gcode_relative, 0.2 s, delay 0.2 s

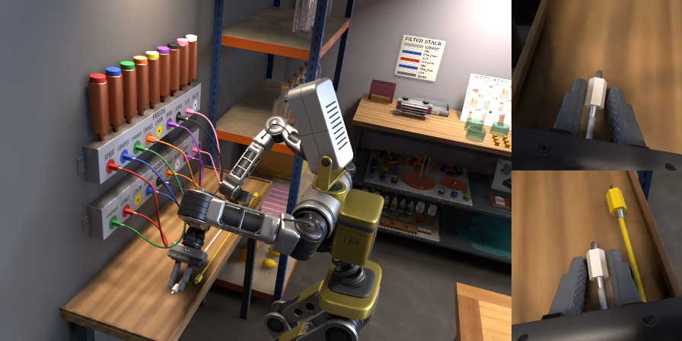R 422 -281 17, 3 -76 -65, -100 -4 0, 24. L 400 278 17, -3 76 -65, 100 4 0, 24. Base. Camera -162 1294 1038, 29 -84 -46, -92 -37 10

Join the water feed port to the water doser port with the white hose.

T1 G91 G1 X0.0 Y0.0 Z0.0 A0.0 B0.0 C0.0 S0.3
T2 G91 G1 X0.0 Y0.0 Z0.0 A0.0 B0.0 C0.0 S0.3
